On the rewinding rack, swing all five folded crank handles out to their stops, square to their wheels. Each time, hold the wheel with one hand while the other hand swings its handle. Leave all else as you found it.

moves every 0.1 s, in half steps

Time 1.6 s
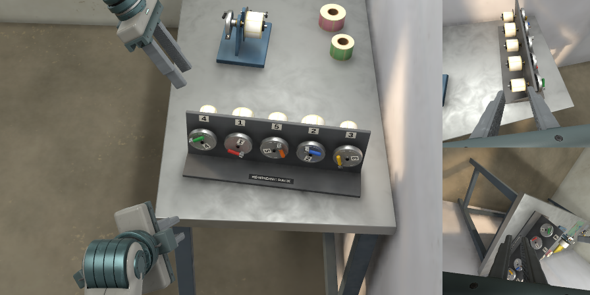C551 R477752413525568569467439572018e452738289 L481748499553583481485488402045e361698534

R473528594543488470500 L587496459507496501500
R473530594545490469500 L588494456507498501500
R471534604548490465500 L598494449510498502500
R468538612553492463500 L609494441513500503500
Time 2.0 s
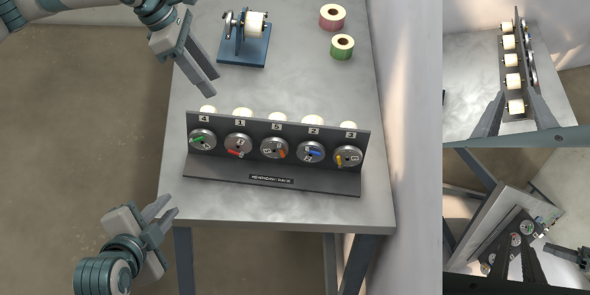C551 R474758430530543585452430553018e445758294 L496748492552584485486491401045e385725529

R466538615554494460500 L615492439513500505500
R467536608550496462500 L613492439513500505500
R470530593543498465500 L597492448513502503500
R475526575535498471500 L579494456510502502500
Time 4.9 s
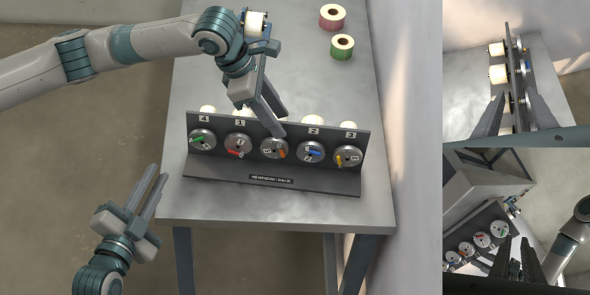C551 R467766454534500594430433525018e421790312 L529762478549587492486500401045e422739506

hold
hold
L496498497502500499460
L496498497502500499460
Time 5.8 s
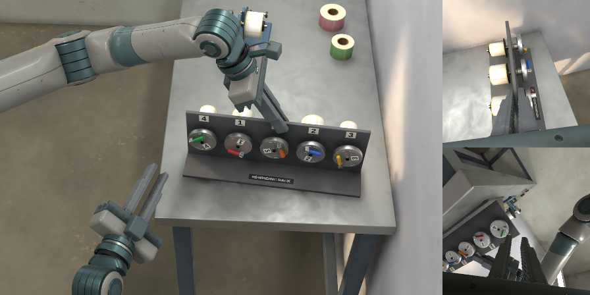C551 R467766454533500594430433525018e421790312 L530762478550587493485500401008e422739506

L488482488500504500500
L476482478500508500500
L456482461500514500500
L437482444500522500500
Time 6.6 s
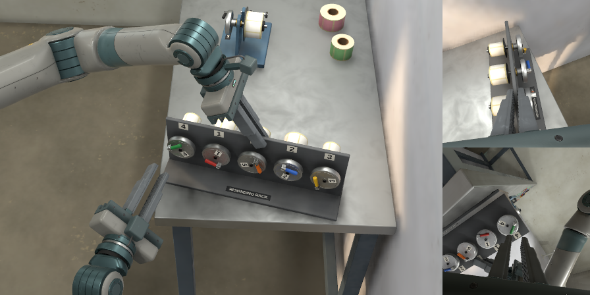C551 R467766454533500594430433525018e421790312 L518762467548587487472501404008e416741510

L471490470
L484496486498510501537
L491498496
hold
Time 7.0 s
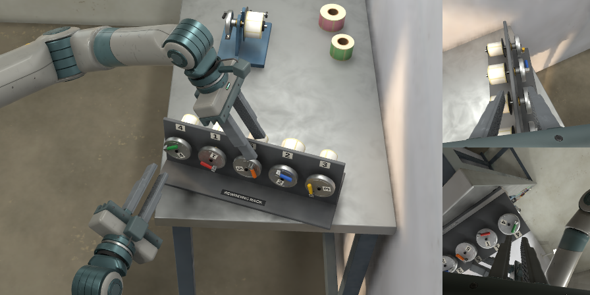C551 R467766454533500594430433525018e421790312 L515762465547587483467500406045e415741510

hold
hold
R499498498
hold
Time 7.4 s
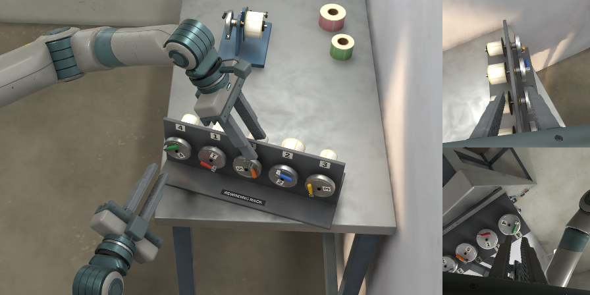C551 R467766454533500594430433525018e422790312 L516763465547587483467500406045e415741510

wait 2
L497496499
hold
L491484500
L478462504e495478512
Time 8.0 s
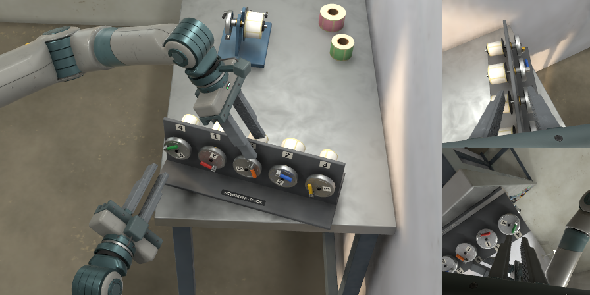C551 R467766454533500594430433525018e422790312 L515762465547587483466500406045e415741510

L464442509501496502500
L451430513496488506500
L444438512491474513500
L441458511487454522500
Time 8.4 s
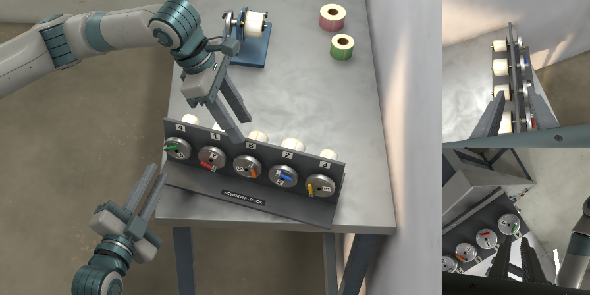C551 R467766454533500594430433525018e422790312 L507751468545588485475496403045e414736513

R499498498 L435480508482432531500e508472503
L428490509480414537500e500448513
L422494510481404538519e491424522
L416494510484398539500e492422520
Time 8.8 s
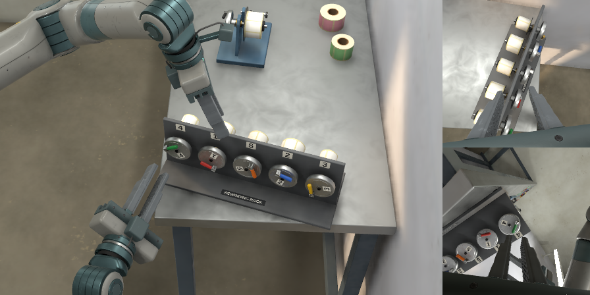C551 R467766454533500594430433525018e422790312 L496750469531595494525485404063e413728516

L414494511487394538500e494424514
L416494510493392535500e495420512
L420494511497396530500e494424510
Re503500501 L427494510502402526500e493428508
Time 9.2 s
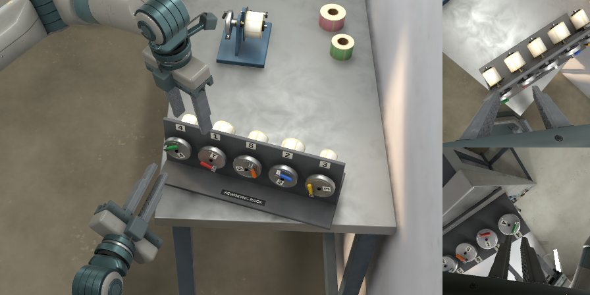C551 R467766454533500594430433525018e422790312 L482750471513599503577492437064e412715518

Re504498503 L439496508504418521500e492440506
L453496505503440514500e495460503
L470496502502462508500e496480502
Le500494500
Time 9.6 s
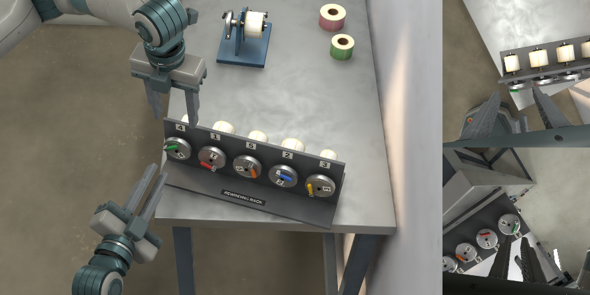C551 R467766454533500594430433525018e422790312 L475749473504600508594499467064e410707519

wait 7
L498498496
hold
hold
hold
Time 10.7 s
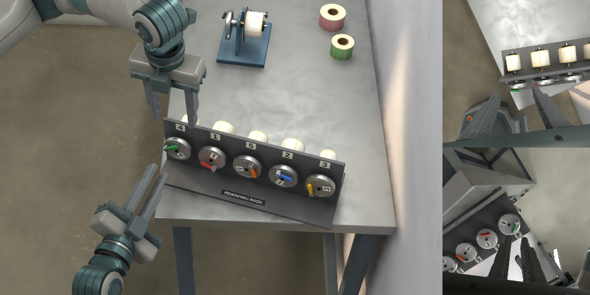C551 R467766454533500594430433525018e422790312 L475749472503600508595500468064e411706519

R501498502501500502500 L499506498
R503498505503500505500 L499516498
R509498513504500509500 L500532500
R512498521504498513500 L501542502
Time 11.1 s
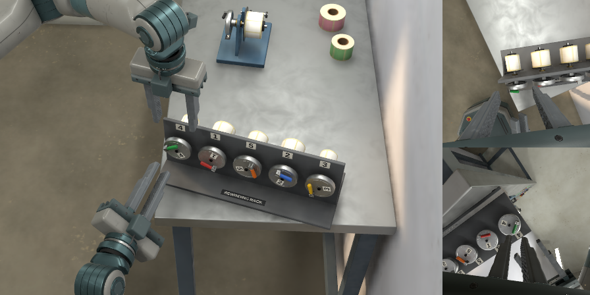C551 R468766455533500594432431524018e422790313 L475753472503600508595500468064e410707519

R516498523506498517500 L501550502
R519498524506498517500 L501550502
R518498527506498517500 L500546500
R518496527506498517500 L500540500
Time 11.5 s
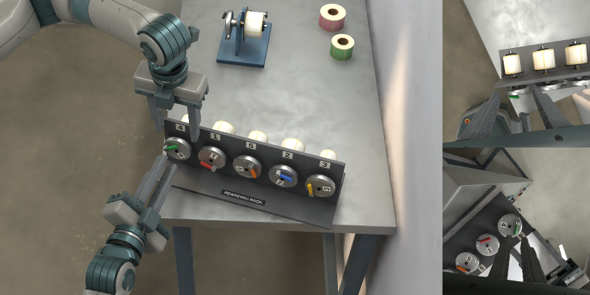C551 R472766460532500595439423520018e424787317 L476761473503600508595500468064e409711520

R517498530504498513500 L500540500
R516498532503500510500 L498542501
R513498536 L499544503
R512498537 L498542501
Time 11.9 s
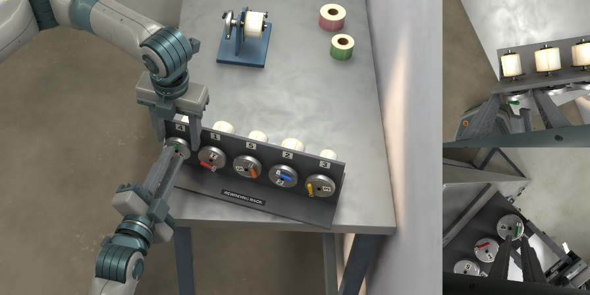C551 R475766466532500595443420519018e426785322 L476769474503600508595500468064e408713520

R509498531501500502500 L498534501
R507498523 L498526501e498506501
R503496514 Le502500499
L499504498
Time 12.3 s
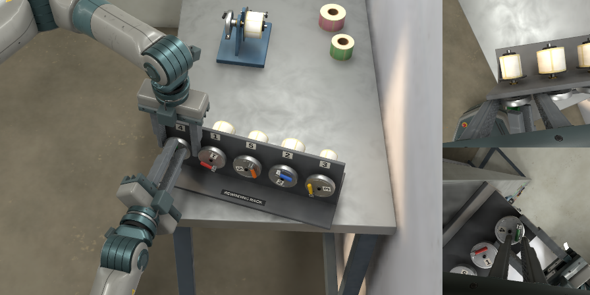C551 R476766470532500595444419519018e426783327 L476773474503600508595500468064e408715521

hold
hold
hold
R498498496500500500482 L497498499500500500460
L497498499500500500460
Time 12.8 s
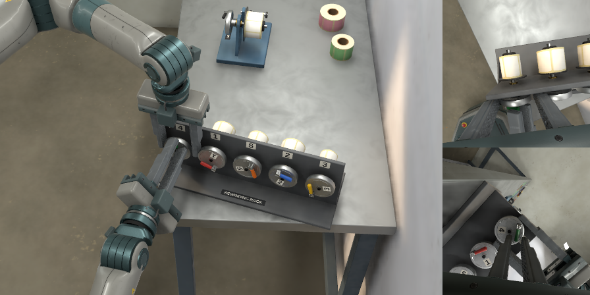C551 R476766470532500595444419519007e427783327 L476774474503600508595500468061e408715521

L499496498500500500460
L501496497500500500490
R496496496 L501496497500500500490
R494496492 L501496497500500500490
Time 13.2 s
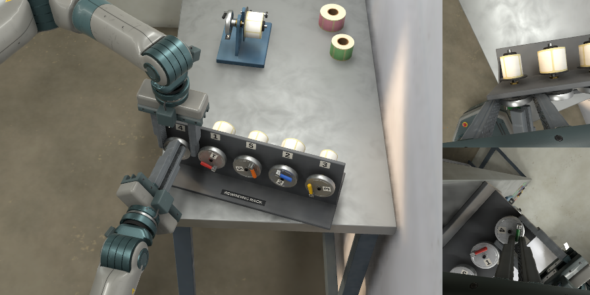C551 R476766470532500595444419519007e426783327 L476774474502600508595500468059e408715521

R491498487
R486500480e502502481
R481502476
R477506476
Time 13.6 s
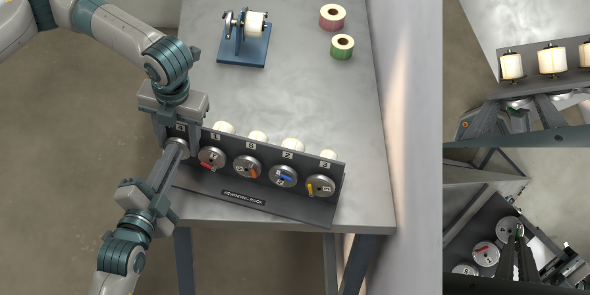C551 R475767468532500595444419519008e425784326 L476774474502600508595500468059e408715521

R472510480
R471512486
R469516491
R470518497
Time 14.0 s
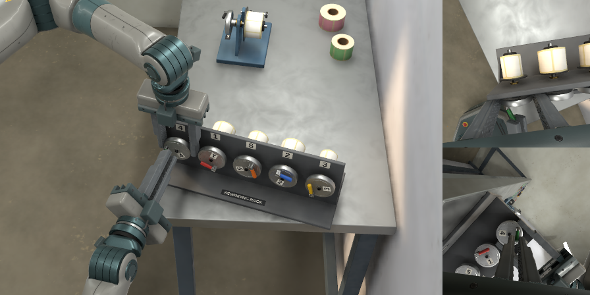C551 R471769466533499595444419519008e422788323 L476774474502600508595500468059e408715521

R471518501
R475516504
R482512504
hold
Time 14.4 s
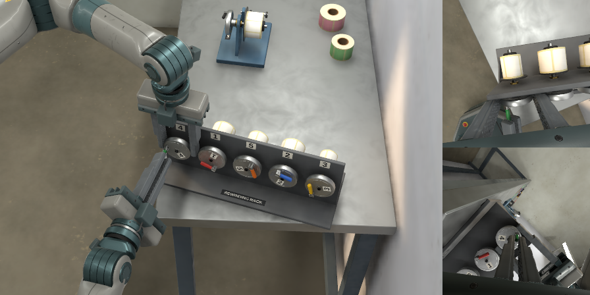C551 R469770466533499595444419519008e420790324 L476774474502600508595500468059e408715521

hold
R497498499500500500500
hold
hold
hold
R499498498
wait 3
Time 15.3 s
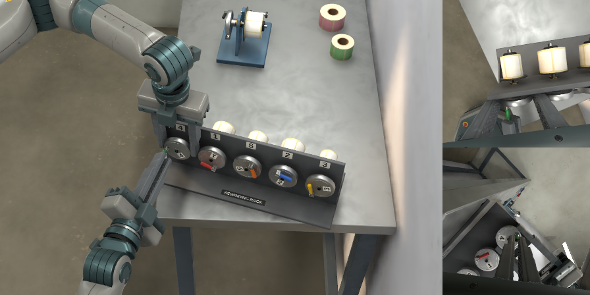C551 R469770466533499595444419518007e419791324 L476774474502600508595501468059e408715521

R497498499500500500511
hold
L501496497501500497510
L501496497501500497504
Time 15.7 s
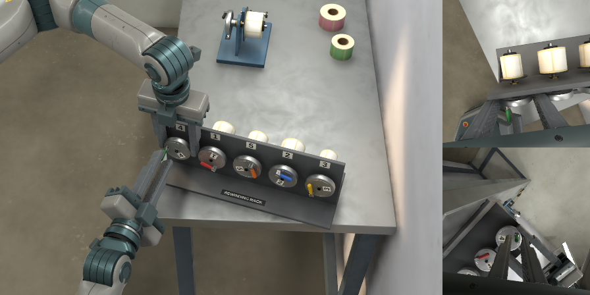C551 R469770466533499595444419519018e419791324 L476774474502600508595500468064e408715521

hold
R493500490500498500500 L500484496
R486504480498498501500 L500466496
R488506470501498511500 L504444491
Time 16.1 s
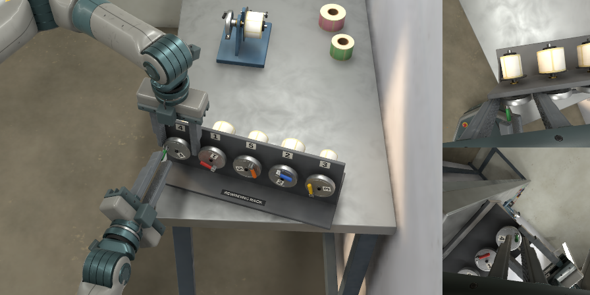C551 R468771465532500595444419519018e420791322 L476772474503600508595500468063e408714520

R497506463506498526500 L507430487
R515504468512498547500 L525434483
R537504475515498566500 L551456477
R551504486519498580500 L573478471
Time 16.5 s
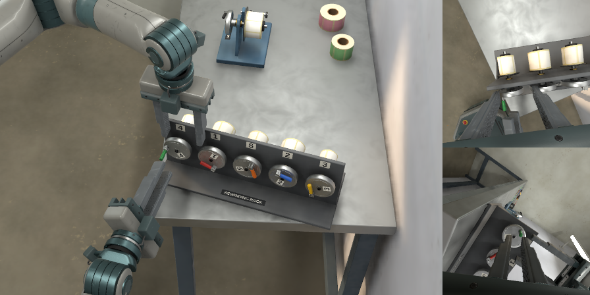C551 R470772460531502595464408514018e420791318 L480762472503600508595499468063e413711518

R558504491520500586500 L583494470
R558504496519500589500 L570504474
R556502497519502587500e524476517 L546514484
R548502503517502574500e521476521 L523526493e518506487
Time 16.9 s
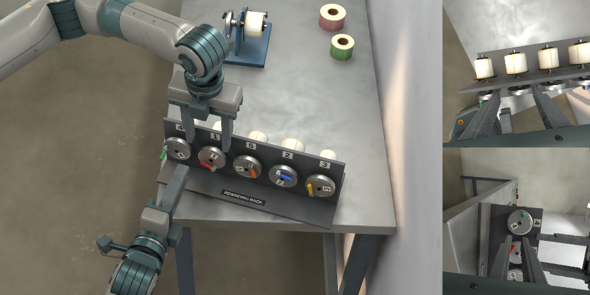C551 R480773459529506596513401502018e424787320 L492762468502600508595500468063e423712511

R539502512512502556500e518478527 L508536498
R529500522508502534500e514478533 L503542501
R520498530504502518500e513478536 L501544502
R512500530 L499538503
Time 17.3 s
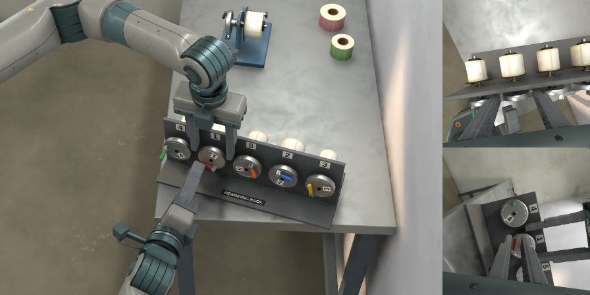C551 R486774462528508596538408496018e426784324 L494769468503600508595500468063e423713510

R509500527 L498528501
R504498518 L497518499
hold
hold
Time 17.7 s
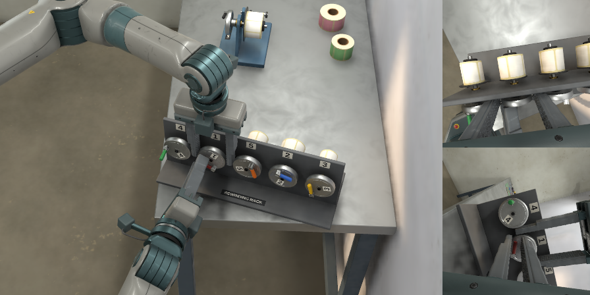C551 R488774466528508596539408496018e427782328 L494774468503600508595500468063e422715511

hold
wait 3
R495496498
hold
hold
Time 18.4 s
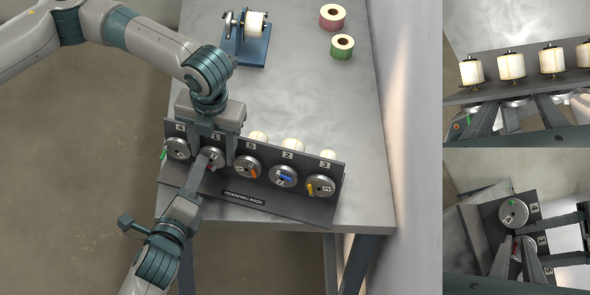C551 R487774466528508596539408496018e427782328 L494774468503600508595500468063e422715511

hold
R496496497500500500482 L499496498500498500460
L499496498500498500460
L499496498500500500460
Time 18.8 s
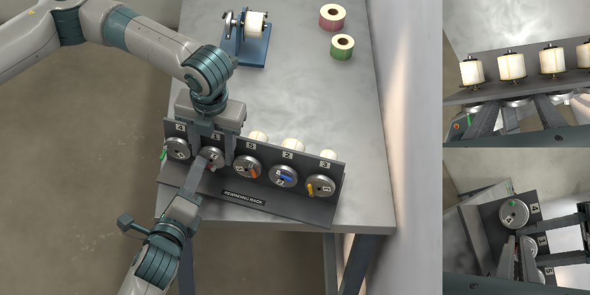C551 R487774466528508596540408496007e427782328 L494774468503600508595500468059e422715511

L499496498500500500490
L499496498500500500490
R496496496 L499496498500500500490
R496496491
R495496485
R495498476
R497500468
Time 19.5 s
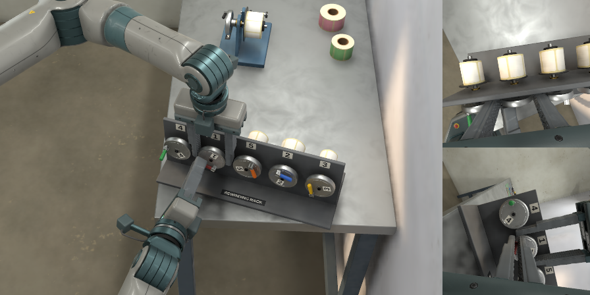C551 R487774465528508596540408496008e427783327 L494774468503600508595500468059e422715511

R503502465
R510506466
R516506470
R521510474
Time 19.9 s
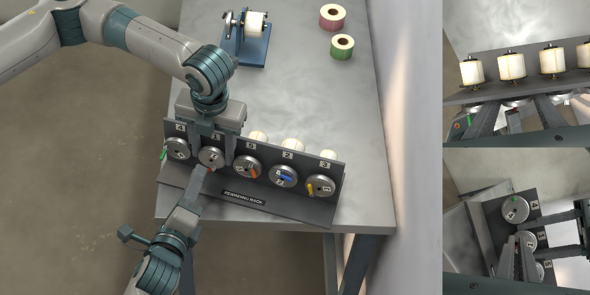C551 R487775461527508596539408496008e428783322 L494774468502600508595500468059e422715511

R527510478
R528510484
R525508488
R519504493
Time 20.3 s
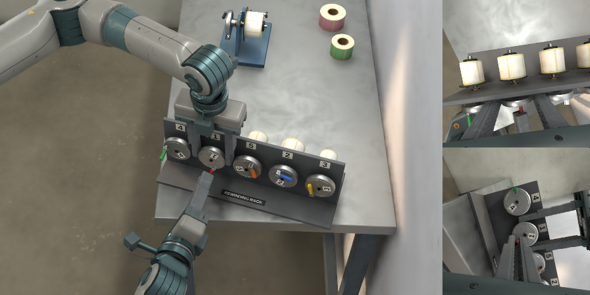C551 R491777458527508596539408496008e430781320 L494774468503600508595500468059e422715511

L498496496
hold
hold
R499498498500500500500
hold
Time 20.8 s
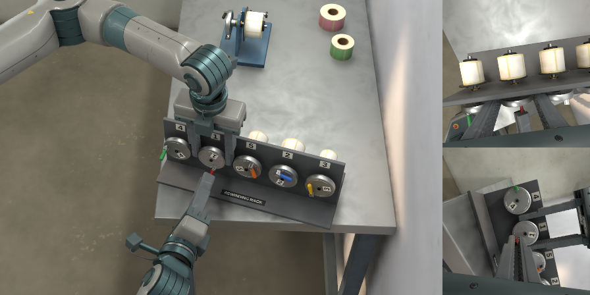C551 R491777458527508596539408496008e430781320 L494774468503600508595500468059e422715511

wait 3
R496496497500500500500
L499496498
hold
hold
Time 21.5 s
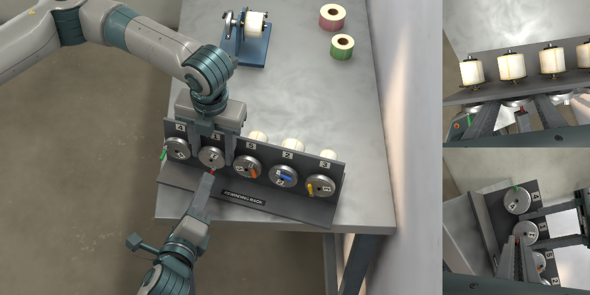C551 R491777458527508596540408496008e430781319 L494774468503600508595500468059e422715511

R496496497500500500511
hold
hold
hold
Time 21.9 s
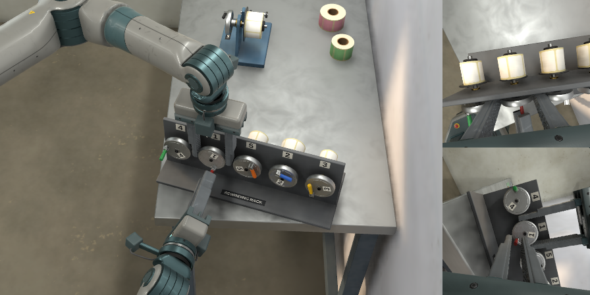C551 R491777458527508596540408496019e430781319 L494774468503600508595500468059e422715511

L499496498500500500510
L499496498500500500504
hold
hold
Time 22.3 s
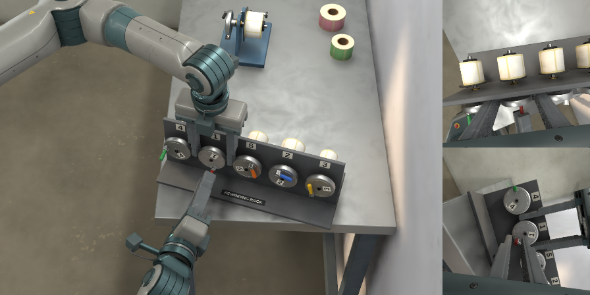C551 R491777458527508596540408496019e430781319 L494773468502600508595500468063e423715511

R497498495 L496492497
R501498484499504498500 L496476496
R505500470499504503500 L498454492
R510496462503506514500 L504434489
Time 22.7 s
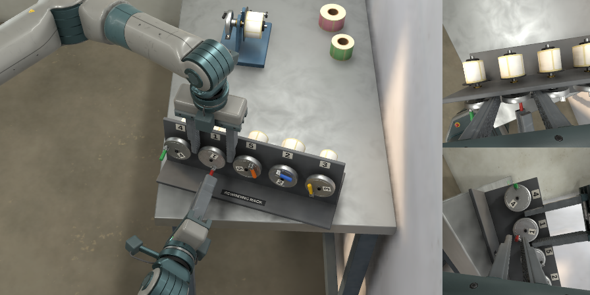C551 R492777455528508596541409496019e430782318 L494769468503600508595500468063e423714510

R521492461506508530500 L517430485
R537490471511510548500 L543446479
R551488481513512563500 L565468474
R562488489517516570500 L581488471
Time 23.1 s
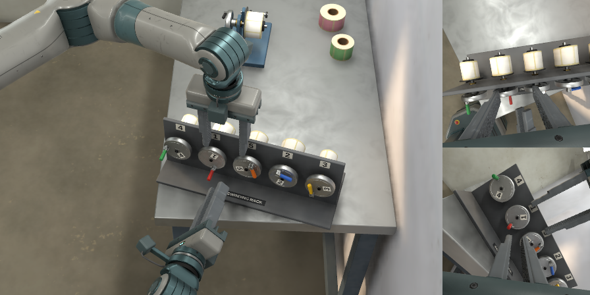C551 R498776450531511594564424488019e429783317 L502761464502600508595501468063e429711505

R565488492518518572500e508484538 L578498472
R564488493517518570500 L556510479
R559486497516518564500 L532520488
R548490507511514550500 L513534496501500497500
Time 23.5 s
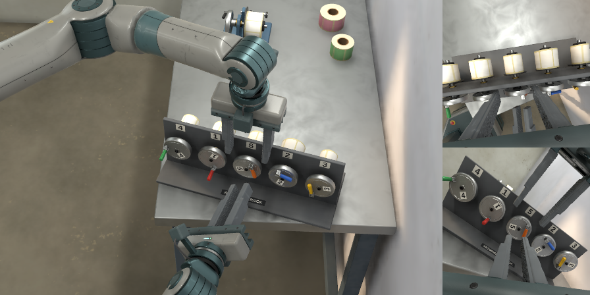C551 R509775450535515592586456475019e430780324 L511763461502600508595501468063e436711497

R538494517509510536500 L505540502e503518496
R527498527505506520500 L501542502e500516500
R517500530 L499540503
R511500526 L498534501
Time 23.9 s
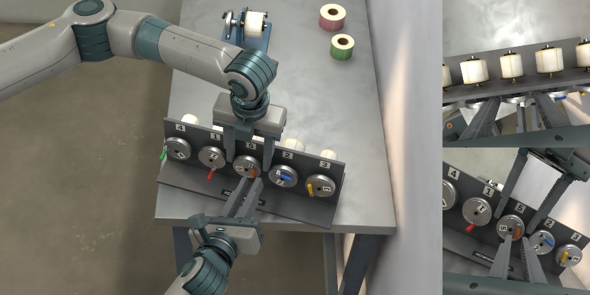C551 R514775454536516592590467471019e431777331 L512771462503600508595500468063e436714498

R508496521 L498522501
R504496512
hold
L498500496
